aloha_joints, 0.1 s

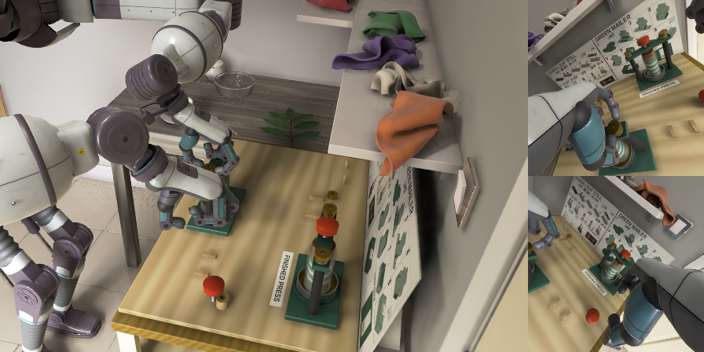R joints 104 70 -77 119 69 -60 32, 687 -276 231, 2 1 -100, 93 37 2, 29, tips 24 24 134, 25 92 135, 8 54 93. L joints 114 26 -95 122 51 -101 110, 625 -35 187, 1 2 -100, -96 -29 -2, 12, tips 14 -35 133, 37 -80 135, 9 -55 87. Torso joints 453. Base. Camera 935 -907 841, -16 80 -58, 97 24 6
[1.998, 0.454, -1.659, 2.123, 0.887, -1.761, 1.922, 0.10, 0.014, -0.035, 0.133, 0.037, -0.080, 0.135, 0.009, -0.055, 0.087, 1.819, 1.217, -1.346, 2.075, 1.197, -1.044, 0.552, 0.24, 0.024, 0.024, 0.134, 0.025, 0.092, 0.135, 0.008, 0.054, 0.093, 0.453, 0.000, 0.000, 0.000]

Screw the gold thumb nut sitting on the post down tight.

[1.998, 0.454, -1.659, 2.123, 0.887, -1.761, 1.922, 0.13, 0.025, -0.033, 0.133, 0.026, -0.082, 0.135, 0.009, -0.055, 0.086, 1.819, 1.217, -1.346, 2.075, 1.197, -1.044, 0.552, 0.24, 0.024, 0.024, 0.134, 0.025, 0.092, 0.135, 0.008, 0.054, 0.093, 0.453, 0.000, 0.000, 0.000]
